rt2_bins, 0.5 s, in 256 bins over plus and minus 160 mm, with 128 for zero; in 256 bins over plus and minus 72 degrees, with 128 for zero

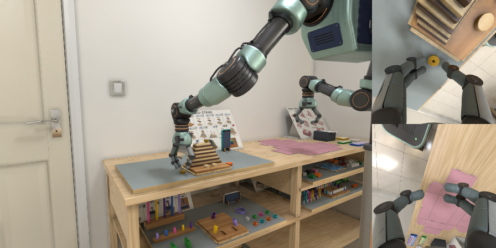R 422 -229 192, 0 0 -100, 87 50 0, 35, tips 0 -26 130, 12 26 131, -12 25 131. L 369 539 56, 0 0 -100, -79 -61 0, 30, tips 0 24 146, 12 -23 146, -12 -23 146. Base. Camera -496 835 326, 93 -34 -10, -34 -94 -2

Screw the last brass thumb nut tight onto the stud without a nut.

0 128 128 128 128 128 128 185 128 128 128 128 128 128 128 128 128 128 128 121 128 128 128 194 128 128 128 128 128 128 128 128 128 128 128 128
